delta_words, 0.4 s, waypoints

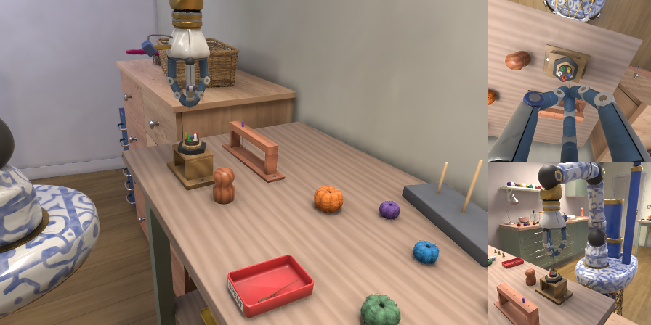R -113 213 758, -1 100 1, -22 -1 97, 1, tips 0 -8 146, 7 4 146, -8 4 147. Base. Camera 391, 1 43 90, 100 -3 0

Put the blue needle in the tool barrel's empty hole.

R down 12 close 1t500504498i494497497m505497497 B500500500
